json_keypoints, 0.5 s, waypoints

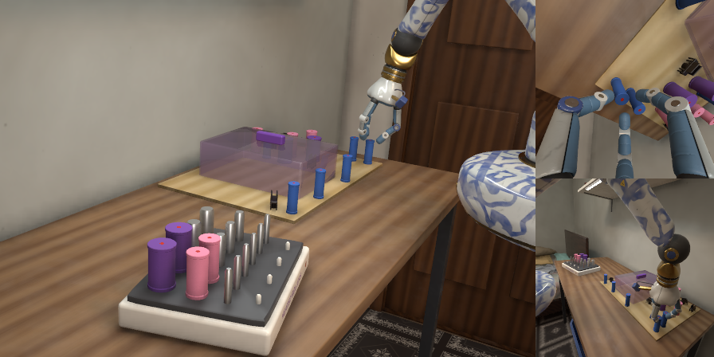R 522 -282 84, 22 11 -97, 95 21 24, 36, tips 0 -26 147, 23 13 147, -23 13 146. Base. Camera 36 1164 445, 45 -84 -31, -87 -49 6
{"arm": {"points": [495.5, -295.5, 200.2, 495.1, -288.2, 77.1, 548.6, -276.3, 90.6], "thumb": [0.0, -25.8, 146.5], "index": [23.0, 13.2, 146.8], "middle": [-23.0, 12.9, 146.4]}, "base": [0.0, 0.0, 0.000]}

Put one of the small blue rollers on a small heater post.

{"arm": {"points": [494.6, -296.2, 177.9, 502.8, -287.1, 57.0, 539.3, -278.9, 66.2], "thumb": [0.0, -16.2, 146.5], "index": [13.7, 7.5, 146.9], "middle": [-15.5, 9.0, 146.4]}, "base": [0.2, 0.1, 0.000]}
